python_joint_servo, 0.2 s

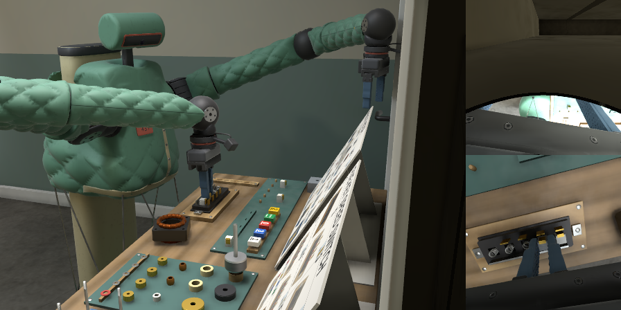R joints 126 61 -121 133 -82 80 -126, 577 -275 42, 7 -5 -100, 22 -97 6, 14. L joints 115 29 -99 78 -70 98 -131, 881 125 246, 0 0 -100, 0 -100 0, 110. Torso joints 485. Camera 1260 -1222 491, -51 81 -29, 85 53 -1
right.servo_j([2.206, 1.058, -2.120, 2.313, -1.433, 1.399, -2.204])
right.gripper.move(0.014)
left.servo_j([2.005, 0.507, -1.723, 1.360, -1.221, 1.707, -2.292])
left.gripper.move(0.110)
torso.move(0.485)

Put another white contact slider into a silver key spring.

right.servo_j([2.204, 1.056, -2.120, 2.316, -1.436, 1.397, -2.199])
right.gripper.move(0.009)
